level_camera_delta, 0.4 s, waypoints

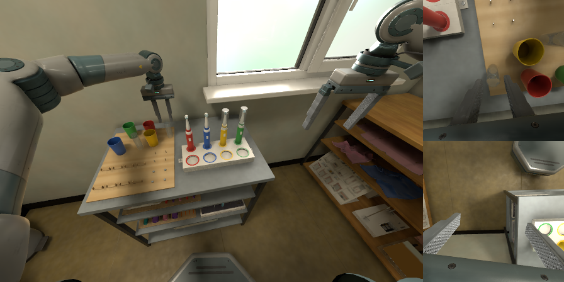R 380 285 366, 0 100 0, -100 0 -1, 128. L -232 418 584, -1 100 0, -98 -1 -19, 42. Base. Camera 1324, 0 70 71, 100 0 0

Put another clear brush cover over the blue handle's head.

R500500500 L500547499 B500500500
